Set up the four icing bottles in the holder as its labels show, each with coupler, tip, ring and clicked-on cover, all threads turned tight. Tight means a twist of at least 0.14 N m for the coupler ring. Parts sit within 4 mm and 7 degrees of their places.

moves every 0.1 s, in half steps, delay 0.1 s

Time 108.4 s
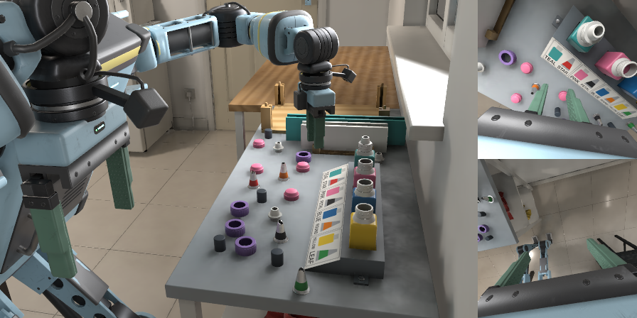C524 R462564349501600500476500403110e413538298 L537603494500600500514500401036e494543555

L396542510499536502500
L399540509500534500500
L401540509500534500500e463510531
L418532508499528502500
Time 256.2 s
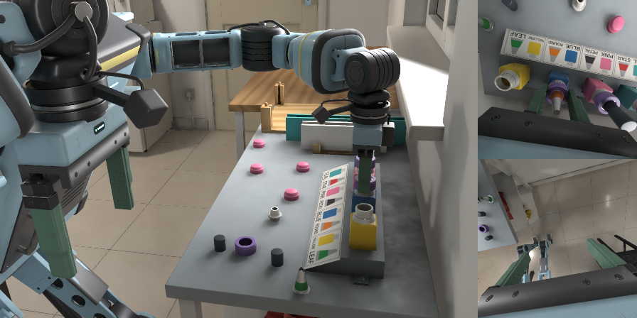C524 R462564349500600500476500403110e413538298 L556604445499600500528500596038e513549509

L502500499498502499510
hold
hold
L500500500
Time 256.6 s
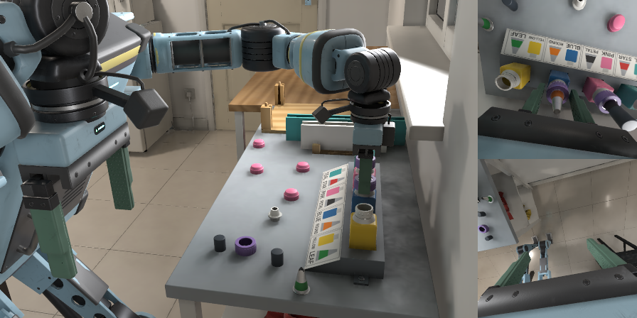C524 R462564349500600500476500403110e413538298 L556604445500600499529501596048e514549509

L498488499500490500500
L498470499500470500500
L482458497500448500500e501474504
L456460493502430501500e498472514
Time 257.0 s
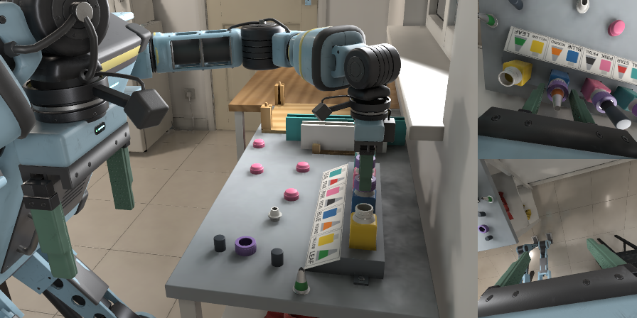C524 R462564349500600500476500403110e413538298 L556601445500600499519501598048e514548509

L433476492502420501500e497486522
L424498489499416502500e496496526
L420518488499416502500e498506520
L420524488499414502500e498506514
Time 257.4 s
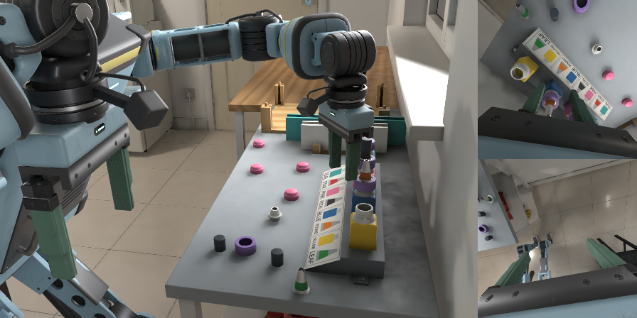C524 R462564349500600500476500403110e413539298 L543597443500600500463500593048e513544514

L422532489501414502500
L424532489499414502500
L422538489501416502500
L424534489501416502500
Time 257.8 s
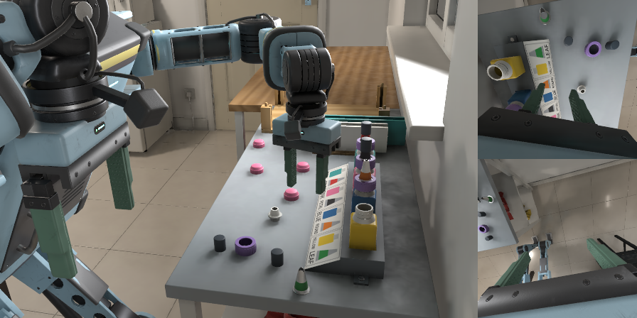C524 R462564349500600500476500403110e413538298 L525603440500600499415500552048e513547516

L424534487499416502500e502512494
L424534489500414500500
L424532489502414501488
L424534487499416502500
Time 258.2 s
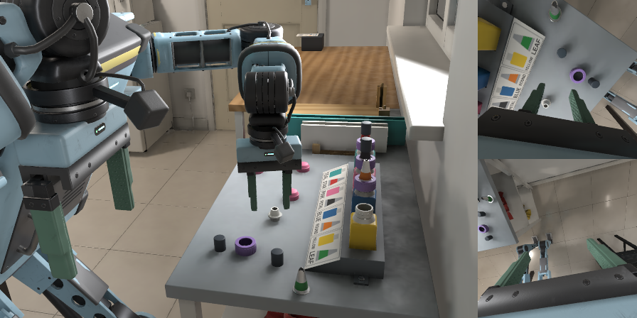C524 R462564349500600500476500403110e413539298 L509610438500600500400500491048e513550515

L426534488499418502500
L428534490501418502500
L440526492499432502500e499524477
L458518493500452500500e500514481
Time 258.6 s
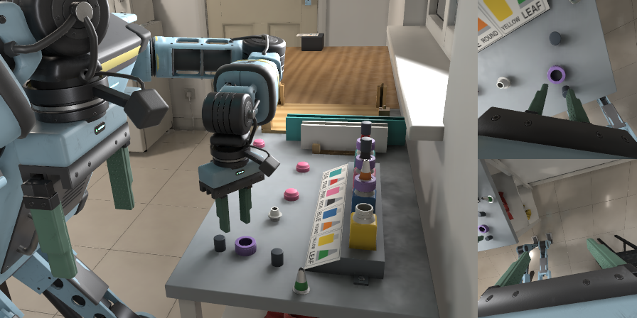C524 R462564349500600500476500403110e413538298 L492618435500600500424500435036e513557509

L476510497500472500500e500508487
hold
L498500499
hold
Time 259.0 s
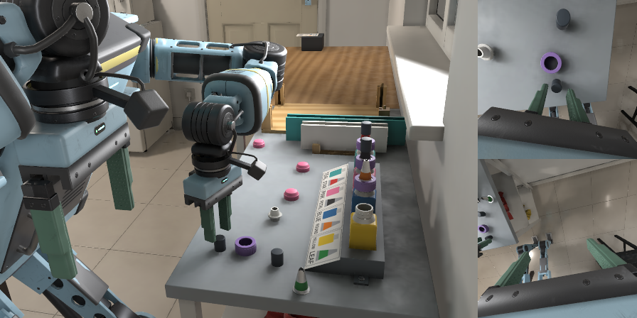C524 R462564349500600500476500403110e413538298 L486620435500600500442500418036e513559506

hold
L502512501
L502524501
L501528502
L502526501
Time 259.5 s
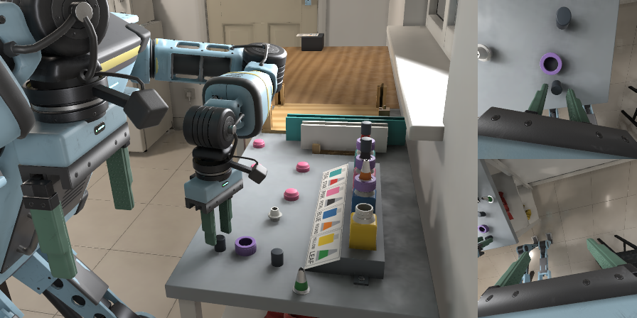C524 R462564349500600500476500403110e413538298 L486623435500600499442500419036e513561507

L500518500
L500510500
L500504500
hold
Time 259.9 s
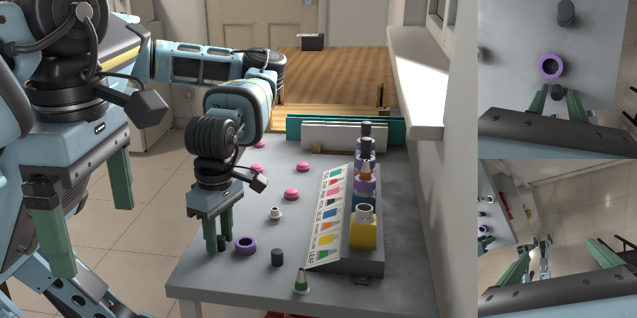C524 R462564349500600500476500403110e413538298 L486627435500600499442500419036e512563507

L500500500500500500477
hold
hold
hold
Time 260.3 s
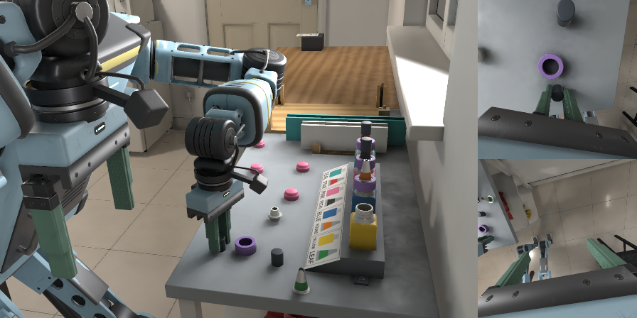C524 R462564349500600500476500403110e413538298 L487627435500600499442500419021e512563507

L500496500
L504476501500496500500
L512454502500494500500
L536440505500492500500
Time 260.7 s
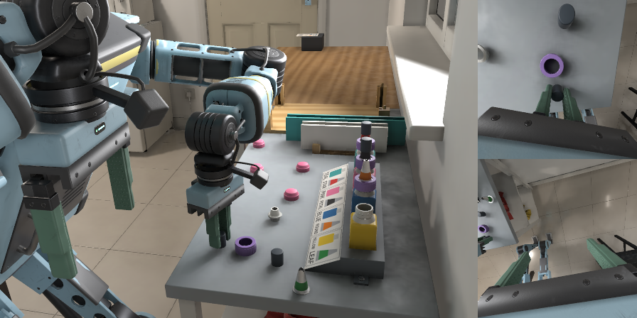C524 R462564349500600500476500403110e413538298 L487623435500600499443499418021e513562507

L562432509500488500490e503452526
L578436511499488502500
L582442513500488500500
L586448514500488500500
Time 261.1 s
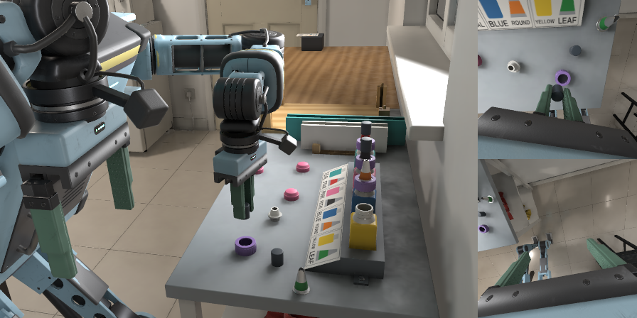C524 R462564349500600500476500403110e413538298 L501610437499600499450499413021e513554512

L588450512500488500500
L588452512502488501500
L590452513501488498500e499470504
L588454512501488498500e499472502
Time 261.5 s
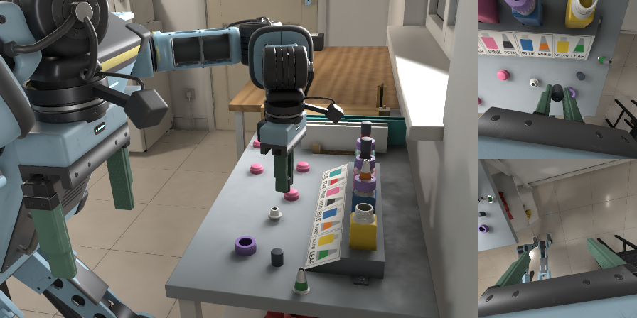C524 R462564349500600500476500403110e413538298 L520599440499600500459499409021e513548516

L590454513501488498500e500474494
L590456513500488500500e500476485
L592458514500488500500
L590474513501488498500
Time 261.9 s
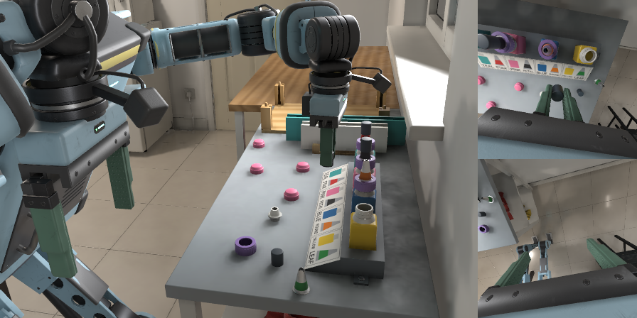C524 R462563349501600500476500403110e413538298 L540588443499600499467499406021e513542515

L584486511501490498500
L558502507501492498500
L530516503501494498500
L510516501
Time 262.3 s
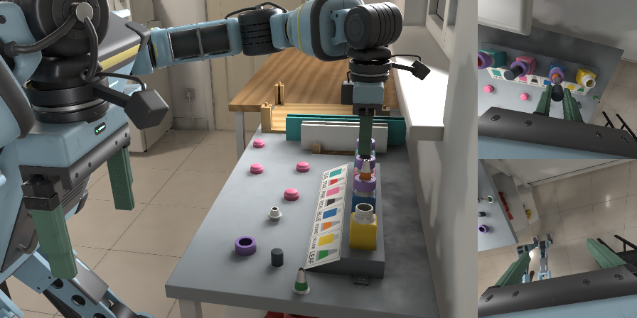C524 R462564349500600500476500403110e413538298 L555587445499600500474499403021e513541509

hold
hold
hold
L500510500
L501520502
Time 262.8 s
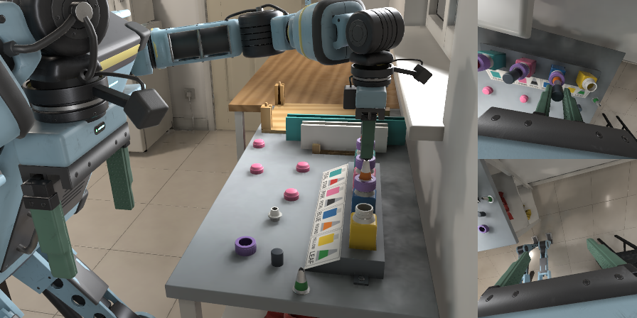C524 R462564349500600500476500403110e413538298 L556588445500600500475500403021e513542508

L501526502
L500526500
L501520498
L500512500500500500511
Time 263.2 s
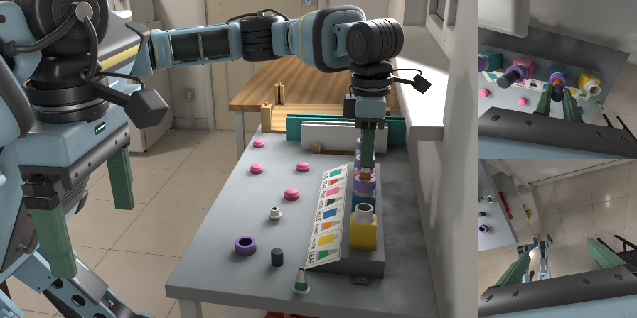C524 R462564349500600500476500403110e413538298 L556593445500600500475500403021e513544509

L500506500
L500500500
L500488500
L498476499
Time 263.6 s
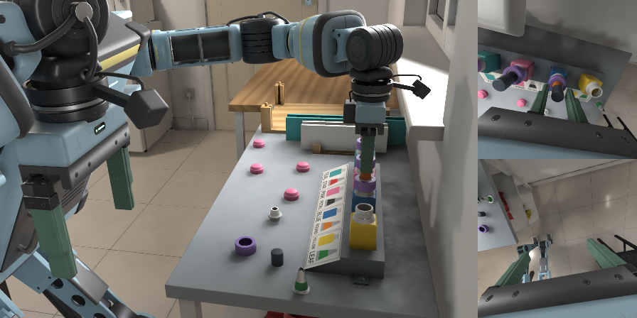C524 R462564349500600500476500403110e413538298 L556595445500600500475500403032e513545509

L498470499
L500470500e498480501
L500482500e497484503
hold
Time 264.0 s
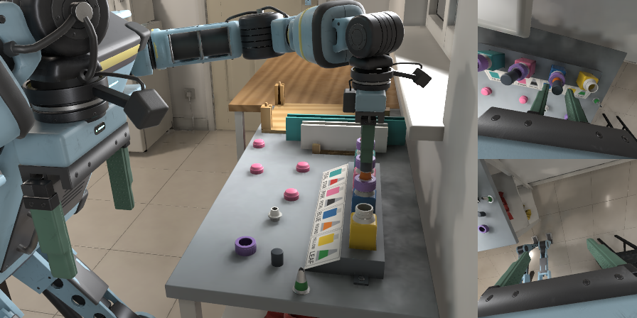C524 R462564349500600500476500403110e413538297 L556589445500600500475500403032e513542509

L500500500
L500502500500500500475
L500500500
hold
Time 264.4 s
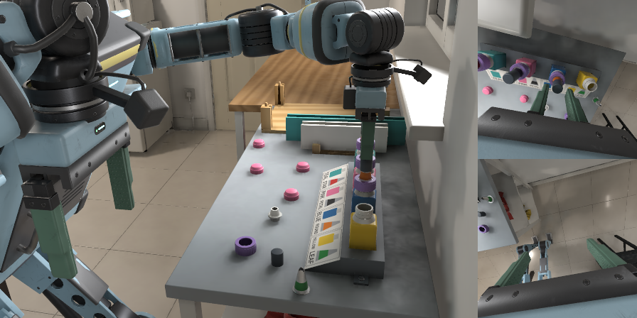C524 R462564349500600500476500403110e413538298 L556588445500600500475500403032e513541509

hold
hold
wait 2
L500506500
L500512500
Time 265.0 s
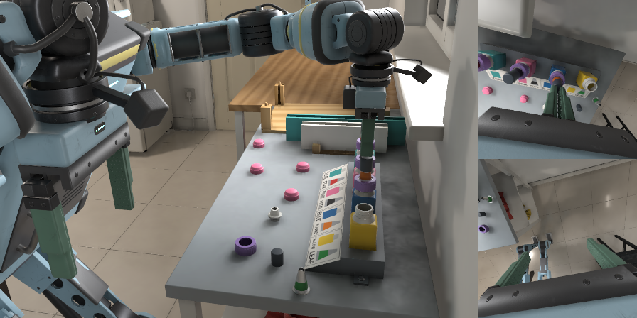C524 R462564349500600500476500403110e413538298 L556588445500600500475499403004e513541509

L500516500
L500518500
L500526500
L500532500
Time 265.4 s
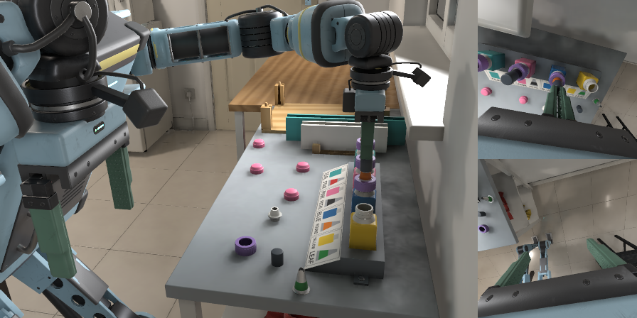C524 R462563349501600500476500403110e413538298 L556590445500600499475499403004e513542509

L500538500
L500540500
L500542500
hold
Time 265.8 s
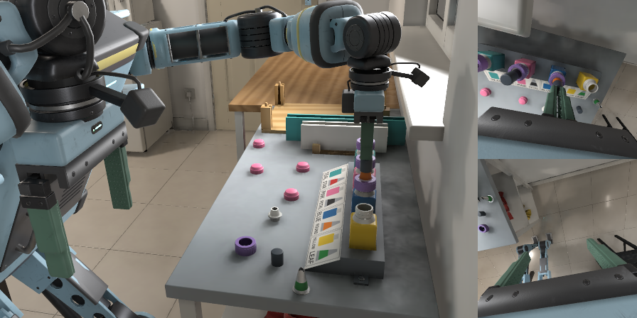C524 R462564349501600500476500403110e413538298 L556590445501600499475499403004e513543509

hold
L500520500
L498500501
L484492505
L465494510500500500532
L442518518e493506550
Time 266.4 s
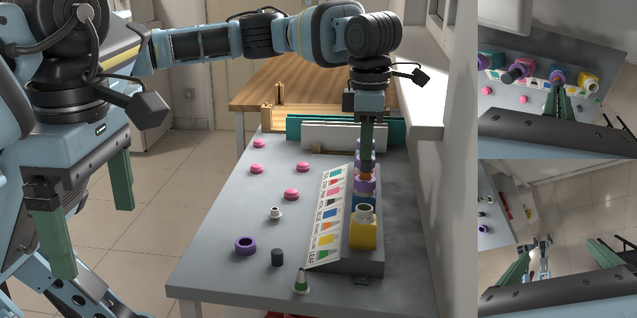C524 R463564348500600500476500403110e413538297 L555589446500600500475500403004e513543510

L426550523e493522558
L419566525499500502500e490530560
L419570525e487532555
L419568525
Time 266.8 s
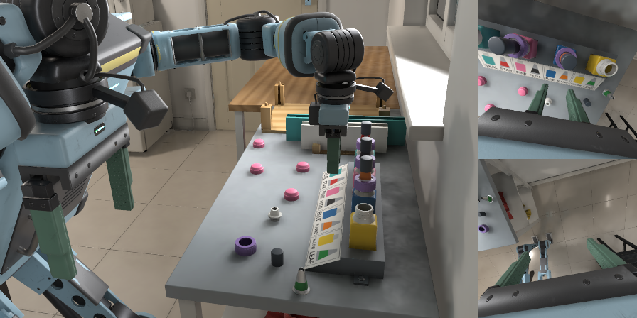C524 R462564349500600500476500403110e413539298 L540598450500600500475500403036e512546522

L419570525
L423570525
L428564522
L445548517
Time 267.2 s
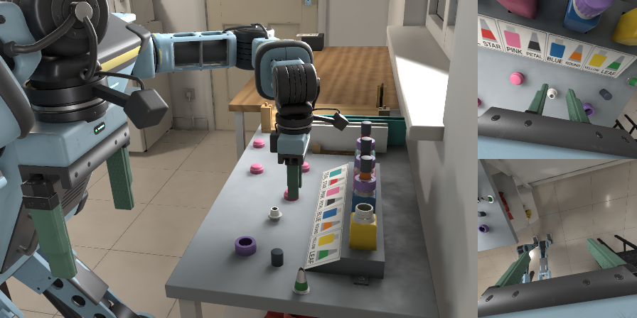C524 R462564349500600500476500403110e413538298 L522613456500600499475500403036e508554531

L465530510
L484514505
hold
L500502500
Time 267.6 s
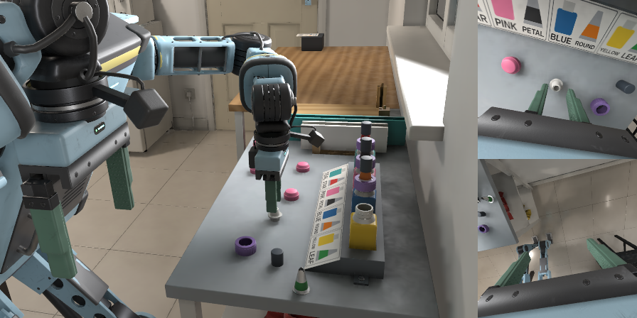C524 R462564349500600500476500403110e413538298 L514620458500600499475499403036e507558535

hold
L500500500
hold
L502506501e500494500
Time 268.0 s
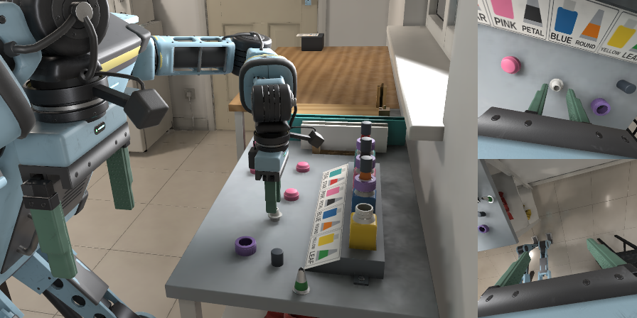C524 R462564349500600500476500403110e413538298 L514621458500600499475499403036e507558535

L503518503
L503522503
L502518501
L501510498
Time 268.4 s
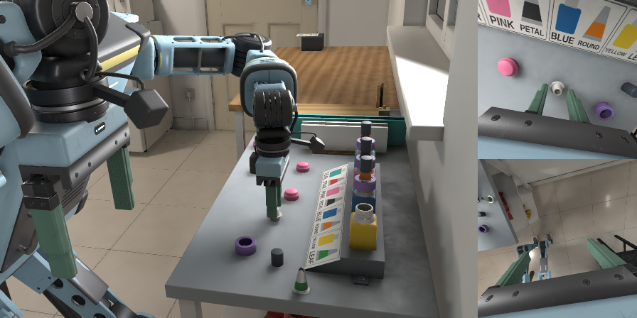C524 R462564349500600500476500403110e413538298 L514624459500600500475499403036e506559535

hold
hold
L500500500500500500477
hold
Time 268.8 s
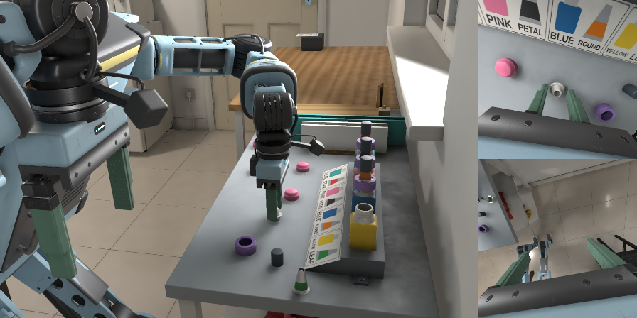C524 R462564349500600500476500403110e413538298 L514625459500600500474499403036e506559535

hold
hold
L502496501
L503476497
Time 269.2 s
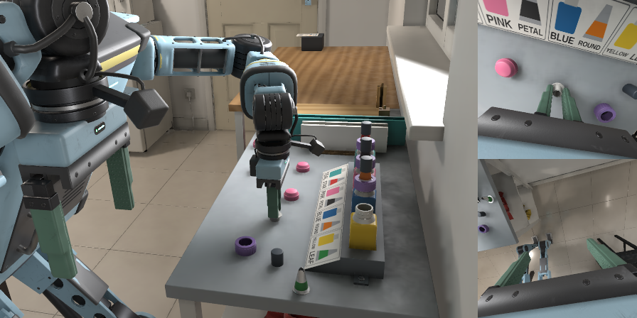C524 R462564349500600500476500403110e413538298 L514625459500600500474499403018e506559534

L509452490500500500492
L527438475
L543434457
L555436444
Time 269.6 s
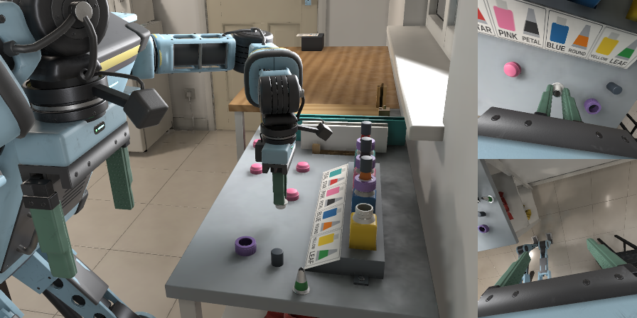C524 R462564349500600500476500403110e413538298 L518614455500600499475499403018e508556532

L561442437e522466429
L562448435
L564452436
L564456436
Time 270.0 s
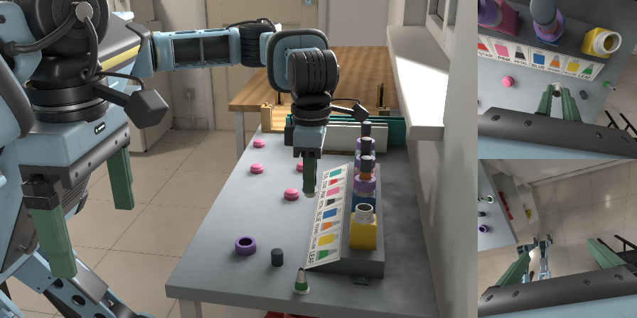C524 R462564349500600500476500403110e413538298 L531602441499600500474500403018e512549518

L566460434
L567470433
L561486437
L542506458
